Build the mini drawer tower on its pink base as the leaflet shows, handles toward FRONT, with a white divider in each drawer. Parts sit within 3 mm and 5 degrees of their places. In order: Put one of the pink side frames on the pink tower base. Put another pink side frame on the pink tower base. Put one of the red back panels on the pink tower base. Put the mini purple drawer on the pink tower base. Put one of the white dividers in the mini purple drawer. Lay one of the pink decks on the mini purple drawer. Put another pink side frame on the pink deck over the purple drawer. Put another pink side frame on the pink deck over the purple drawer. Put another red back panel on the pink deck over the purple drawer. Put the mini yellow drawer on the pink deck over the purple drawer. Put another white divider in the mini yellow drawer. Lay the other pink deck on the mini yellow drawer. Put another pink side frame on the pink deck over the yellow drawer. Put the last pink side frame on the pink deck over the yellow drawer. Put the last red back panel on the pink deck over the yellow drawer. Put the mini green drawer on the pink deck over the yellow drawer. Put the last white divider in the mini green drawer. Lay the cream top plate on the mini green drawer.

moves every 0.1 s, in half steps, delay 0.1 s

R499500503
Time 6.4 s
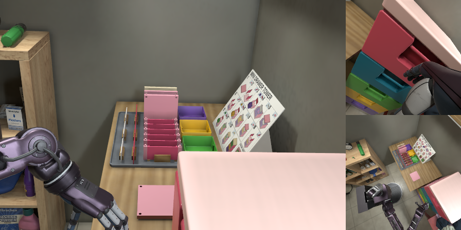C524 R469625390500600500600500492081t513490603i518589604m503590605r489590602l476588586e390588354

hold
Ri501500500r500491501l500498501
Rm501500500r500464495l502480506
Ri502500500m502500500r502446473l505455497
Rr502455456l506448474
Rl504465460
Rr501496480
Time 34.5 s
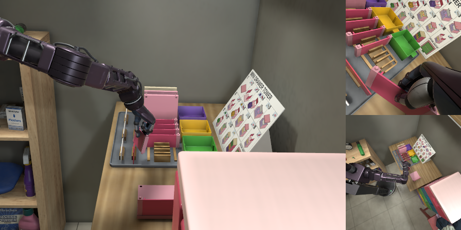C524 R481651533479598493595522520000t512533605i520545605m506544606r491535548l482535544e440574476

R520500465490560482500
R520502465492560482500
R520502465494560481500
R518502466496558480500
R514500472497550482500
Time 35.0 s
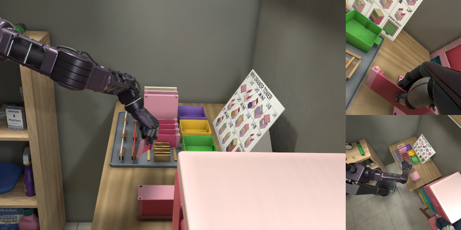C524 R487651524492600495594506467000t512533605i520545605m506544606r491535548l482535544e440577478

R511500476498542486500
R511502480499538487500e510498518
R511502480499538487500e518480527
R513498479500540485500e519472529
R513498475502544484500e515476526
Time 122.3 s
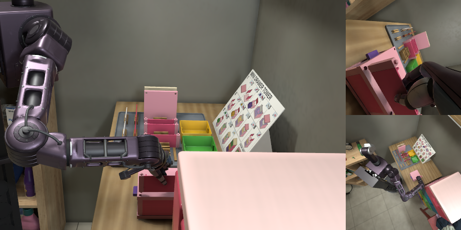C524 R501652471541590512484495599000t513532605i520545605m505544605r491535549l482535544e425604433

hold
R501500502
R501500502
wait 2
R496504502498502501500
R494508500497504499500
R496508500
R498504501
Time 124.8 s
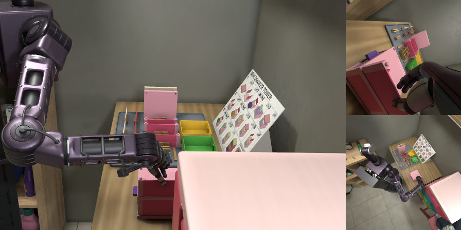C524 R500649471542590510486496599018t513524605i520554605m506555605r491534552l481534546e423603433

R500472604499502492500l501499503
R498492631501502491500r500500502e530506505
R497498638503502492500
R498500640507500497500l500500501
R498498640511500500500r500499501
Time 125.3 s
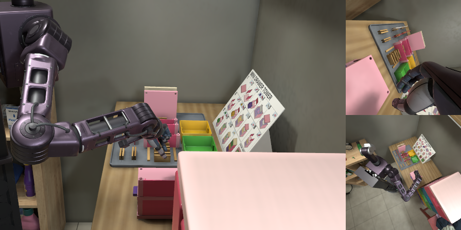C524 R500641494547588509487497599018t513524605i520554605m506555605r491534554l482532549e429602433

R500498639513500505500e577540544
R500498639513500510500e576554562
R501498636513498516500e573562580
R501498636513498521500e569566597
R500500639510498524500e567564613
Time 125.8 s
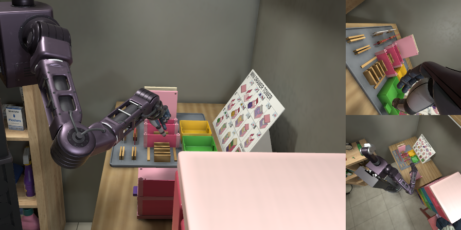C524 R499641529541590517488487598018t513524605i520554605m506555605r491534555l482532550e448613446

R500500639507498527500e565554624
R500498641502498532500e563542634
R502498638499496533500e566516633
R502496640495498535500e575490627
R502500638491500536500e576470624
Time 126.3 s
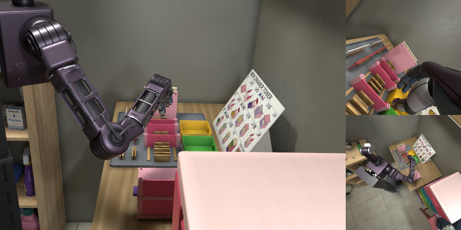C524 R499641564517596521491481598018t513524605i520554605m506555605r491534555l482532550e465625478

R500514634486500538500e564460627
R502536623484500535500e538466627
R501572586490500524500
R499604548495500513500
R496602517
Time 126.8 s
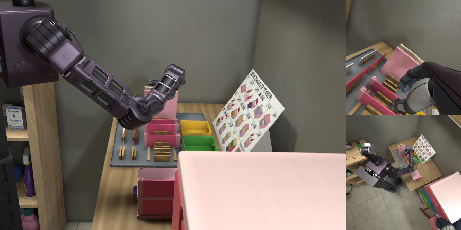C524 R498649594487599510495489599018t513524605i520554605m506555605r491534555l482532550e477618508

R497576503
R497542499
hold
hold
hold
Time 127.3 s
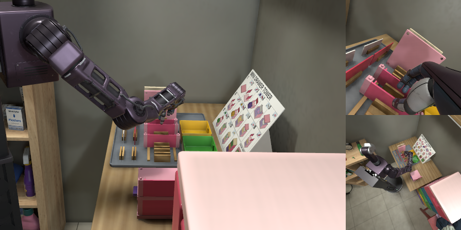C524 R498665596485598509495490599018t513524605i520554605m506555605r491534555l482532550e473621513

hold
hold
hold
R496498502
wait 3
R497516499
R497534499
R497542499
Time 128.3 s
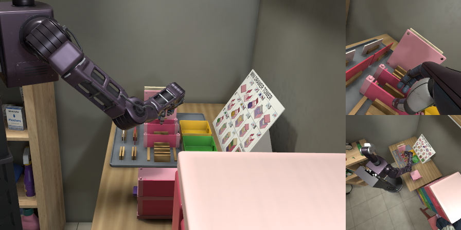C524 R498666596485598509495490599018t513524605i520554605m506555605r491534555l482532550e473621513

R497538499
R497524499
hold
R498500501
hold
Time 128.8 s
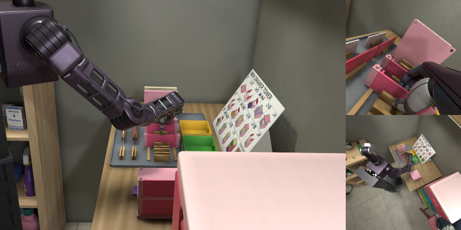C524 R498674595485598509495490599018t513524605i520554605m506555605r491534555l482532550e471623515

hold
Rt500506500i500495500m500495500
hold
Ri500495500m500495500
Rt500505500i500495500m500494500
Rt499505500i500495500m500494500
Rt499505500i500495500m500494500
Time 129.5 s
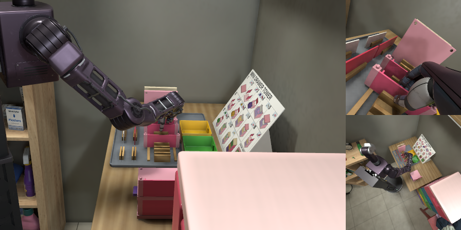C524 R498673595485598509495490599005t513531605i520548606m506548606r491534555l482532550e471623515

Rt500505500i500494500m500495500
R498500501t501505498i500498499m499498498
Rt501509496i499497498m499497497r500500498l501501498
Ri499498498
R496492502t501511497i499494498m500494498r500500497
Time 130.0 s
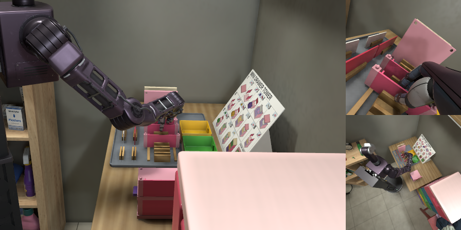C524 R498674595485598509495490599000t513533605i520545605m505545605r491534555l482533549e471623515

R496480502l500500498
R498458501r500500498l500500498
R498432501
R498416486r500500498l500500498
R497414462
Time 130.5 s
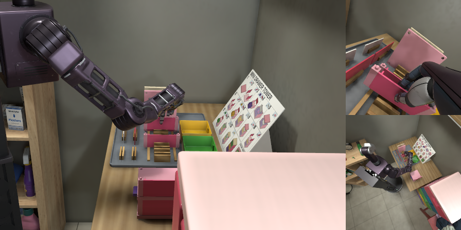C524 R498663595486599509495490599000t513533605i521544606m506545606r491533552l482533546e473621513

R494430429
R492460399r500501498l500501499
R494482381
R492490373
R491490374
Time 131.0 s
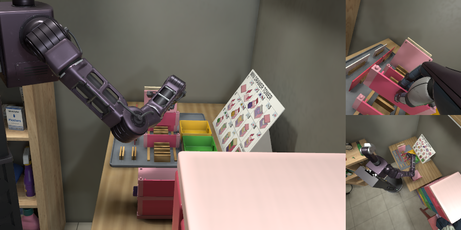C524 R497651573486599510496490599000t513533605i521544606m506545606r492534549l482534544e475620492

R491490374
R493490375
R493490375
R492490373t502511496m499494497r500501499
R492490373
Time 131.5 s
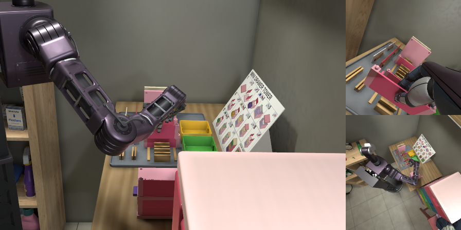C524 R496648540486599510496490599000t513533605i521544606m506545606r492534549l482534544e469613462

R493490375
R495490374
R497492389
R498494416
R498496449
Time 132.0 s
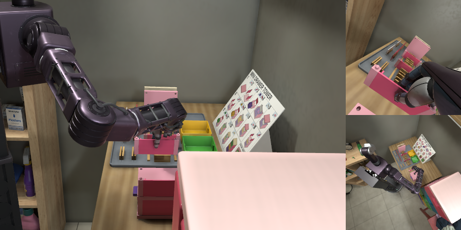C524 R495646510486598510495490599000t513533605i521544606m506545606r492535548l482534544e459593439

R499498477
hold
hold
hold
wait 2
B498502506
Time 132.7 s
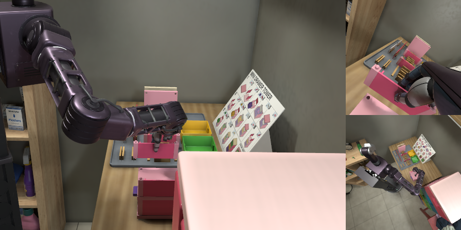C524 R494646505485598509495490599000t513533605i521544606m506545606r492535548l482534544e456590436

B495506516
B492510527
B488513538
B484516548
B482519556
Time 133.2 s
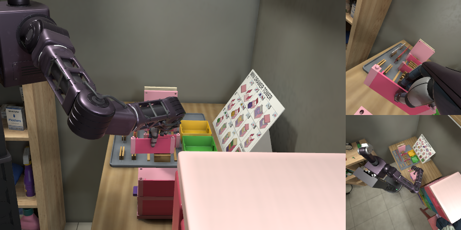C524 R491646515485598508488490599000t513533605i521544606m506545606r492535548l482534544e458590443

R498498501 B480522563
B478524570
B476525574
B475526577
B474527579
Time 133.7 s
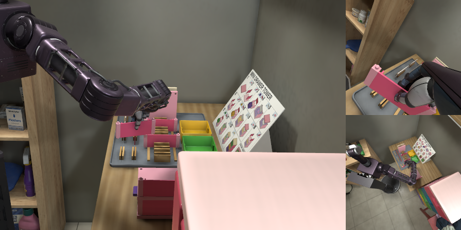C524 R474646545483598504464490593000t513533605i521544606m506545606r492535548l482534544e460590467

B475526577
B476525575
B477524571
B479522565
B482519557
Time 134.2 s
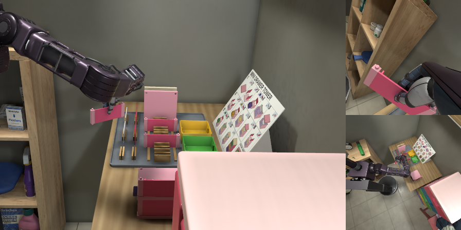C524 R445646573483598499439490579000t513533605i521544606m506545606r492535548l482534544e454590495

B484517549
B487514541
B491510530
B495507518
B498503507
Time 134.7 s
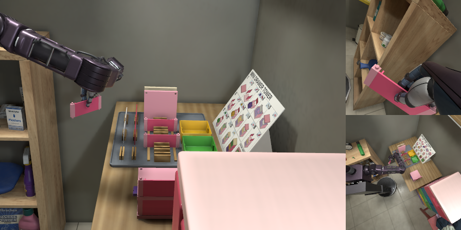C524 R425645585483599496426490567000t513533605i521544606m506545606r492535548l482534544e447590510

hold
hold
hold
hold
R524492510501502487500
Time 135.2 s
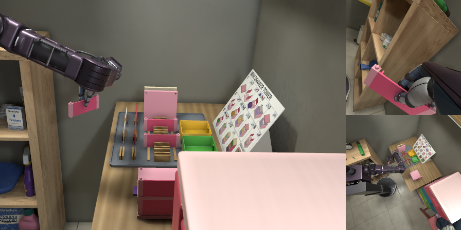C524 R424646586483598496426490566000t513533605i521544606m506545606r492535548l482534544e447590511

R557488517502506473500
R592482529503510460500
R612478533501512452500
R623472540504514446500
R624470537504516446500
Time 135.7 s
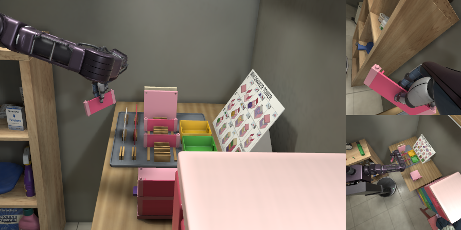C524 R441642591508600498429507570000t513533605i521544606m506545606r492535548l482534544e450582514

R626462527504524448500e509464516
R626452517504532453500e506470508
R621446510504536457500e503476507
R622442505505540459500e503484512
R619444500507546465500e501506513
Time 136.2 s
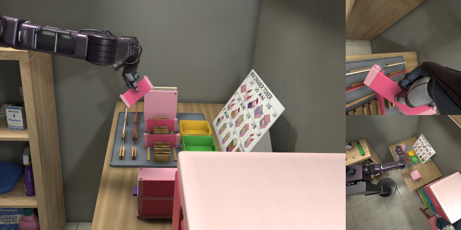C524 R475632597547588494455530584000t513533605i521544606m506545606r492535548l482534544e452573519

R611452495509552470500
R599462487514558477500
R585470482516564482500t503511496
R575474477518564486500
R568480480520564490500
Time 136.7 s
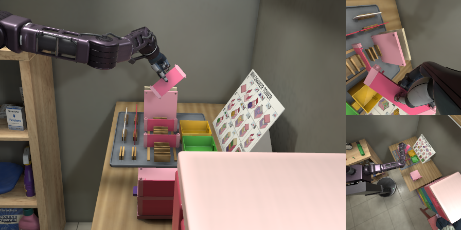C524 R503621595558577475505527596000t513533605i521544606m506545606r492535548l482534544e452577522

R551492487524564494500
R534506492529562501500
R522512495529562503500
R518514497529560503500
R515516500532558504500
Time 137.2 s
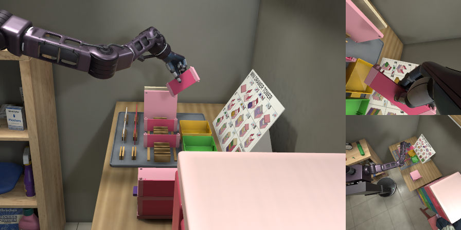C524 R515620591542583464557507582000t514533605i521544606m506545606r492535548l482534544e450586530

R512516504534558503500
R506516510536558502500
R502514514538556502500
R499514518539554501500
R500514515539554499500
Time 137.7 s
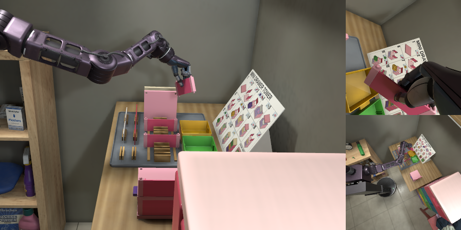C524 R518624593522594475590490542000t514533605i521544606m506544606r492535548l482534544e447593539

R501512502539556499500
R503510486536556498500
R504506472534558499500
R504502468533556497500e500504494
R502502464527548497500e519468464
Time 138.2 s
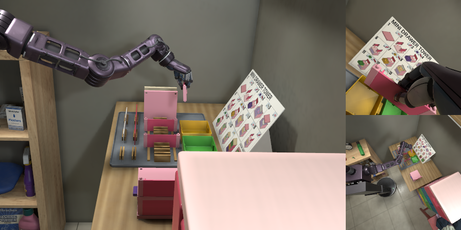C524 R519627593515599498598485490000t514533605i521544606m506544606r492535548l482534544e444598544

R500504459519542499500e530440448
R500506448517540499500e531434450
R499508425515546500500e524430444
R497512390515556500500t501511497i498494498m499495498e522420434
R496514365513564501500e516418435
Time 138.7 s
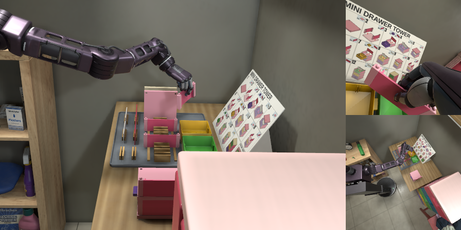C524 R520629581519598510586488450000t514533605i521544606m506544606r492535548l482534544e450586533

R491516359512564504500e506426441
R476520360509560505500
R459526372503552507500
R448530376498548510500
R442530377496546510500
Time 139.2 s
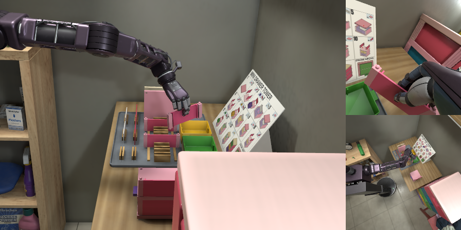C524 R516635546523597508549496413000t513533605i520544606m506545606r492535548l482534544e452565519

R440532378496546510500
R442532377496544512500
R447540390496540512500
R454546406496534510500
R468546440496522506500
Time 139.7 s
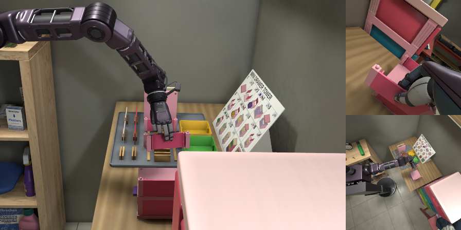C524 R502644515515599498512496401000t513533605i520544606m506545606r492535548l482534544e451554516

R485536474
R494522496
hold
R497500503500500500500
hold
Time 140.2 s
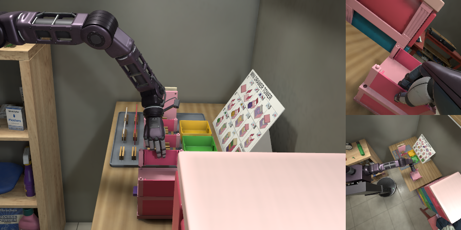C524 R498652507512599495502494400000t513533605i520544606m506545606r492535548l482534544e452559516

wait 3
R499498503
hold
hold
R499504503500498500500
R499510503
R499512503501498502500
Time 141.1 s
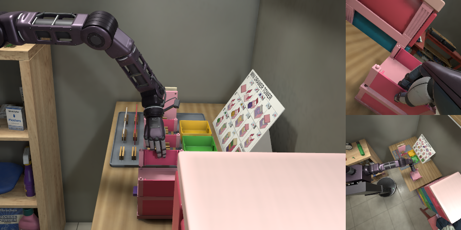C524 R499653507512599495503495400000t513533605i520544606m506545606r492535548l482534544e452559516

R498510501
R498510501
R498508501
hold
R496504502
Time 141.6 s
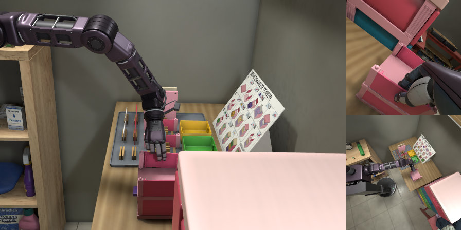C524 R499655507512599495503495400000t513533605i520544606m506544606r492535548l482534544e452562516

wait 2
R496494502
R496486502
R498486501
hold
R496496502
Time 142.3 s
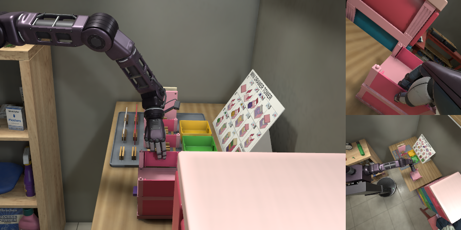C524 R499654507511599495503495400000t513533605i520544606m506545606r492535548l482534544e452560516

hold
hold
R498502501
R497504499499498498500
R496506500
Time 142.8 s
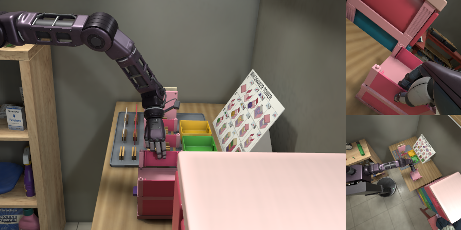C524 R499654507512599495504495400000t513533605i520544606m506545606r492535548l482534544e452560516

R496506500
R498508501
R498508501
hold
hold
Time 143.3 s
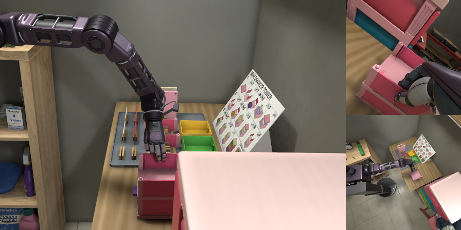C524 R499656507512599495504495400000t513533605i520544606m506545606r492535548l482534544e452562516

R498500501
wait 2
Rt500506498i499497499m500497499
R499498503t501500500i500500501m500499500
Rt500498500i500502500m500502500
R498494501t500496500i500504500m500504500
R498482501t500491499i501512500m500511499r500500502l500500501
R498464501t500491499i500510499l500500502
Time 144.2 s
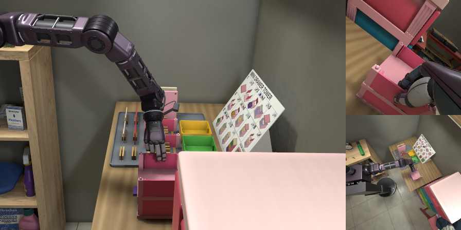C524 R499655507512599495504495400003t513531606i520546606m506546606r492535548l482534544e452562516

R496442502t500494499i499506499m500506499r500499505l500499503
R493432509500496500500t500498500l500500503
R483450548499476498500r500499504
R471476592498452496500l500500501
R463494618498440494500r500500502l500500501
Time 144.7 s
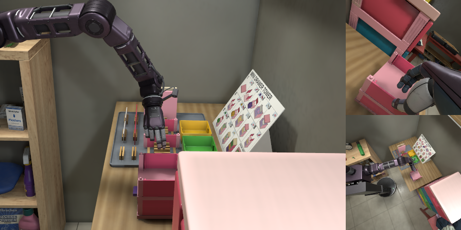C524 R497643511513599496511495401019t513523605i520555605m506555605r492534553l481534548e450549516

R462498622500438494500
R462502622501438493500r500500501l501499502
R461502620501438493500
R461500620501438493500t499501499
R463500619502438495500
